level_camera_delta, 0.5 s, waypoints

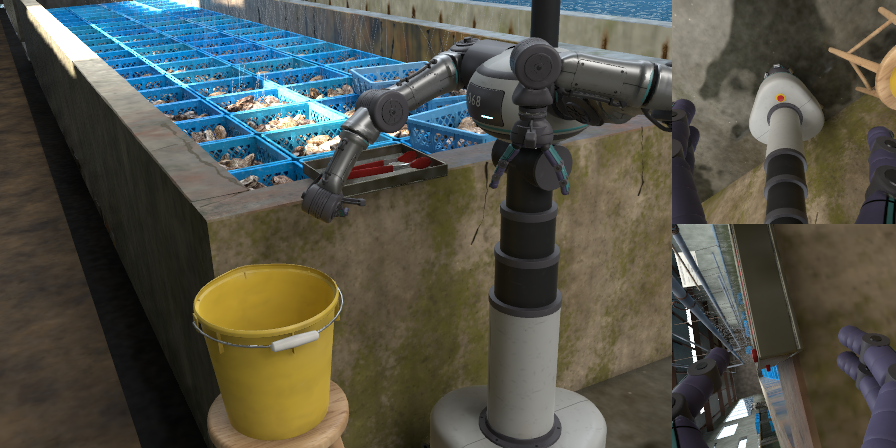R -18 545 1496, 24 25 94, -6 97 -24, 56, tips 0 -34 96, 8 33 97, -8 33 97. L 255 359 987, 0 100 0, -94 0 35, 83, tips 0 50 96, 8 -49 97, -8 -49 97. Camera 1363, -2 38 93, 100 6 0

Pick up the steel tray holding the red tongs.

R510512546500522500491t500502499i500497500m500498500 L500500500
